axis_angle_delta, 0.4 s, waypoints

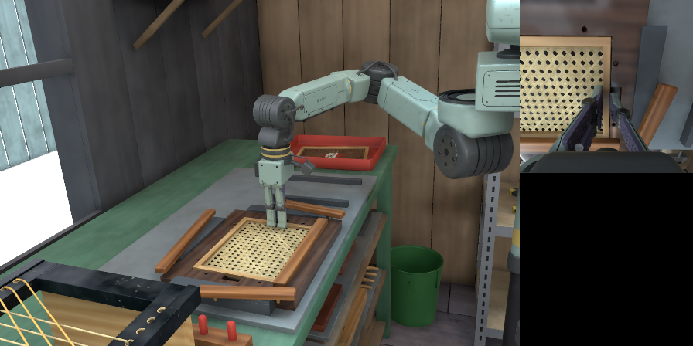R 619 63 48, 3 0 -100, 0 -100 0, 11. Base. Camera 234 996 505, 39 -86 -32, -92 -39 -8

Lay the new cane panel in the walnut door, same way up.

position: 0.1 0.0 -0.3; rotation: 0.05 1.00 0.02 1.6; gripper: 0.0
base: 0.0 0.0 0.0
